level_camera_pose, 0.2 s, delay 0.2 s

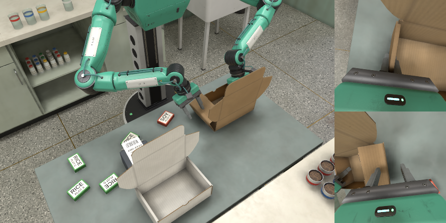R 81 956 863, 40 90 -15, -81 27 -53, 59. L 324 1027 1003, 25 88 -40, -84 0 -54, 9. Base. Camera 1048, -3 74 67, 100 5 0
R520739466540590485419527447059 L581757501525588460416500446009 B500500500

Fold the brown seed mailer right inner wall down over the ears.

R522739467541589483419527447060 L581758501527587458416499446000
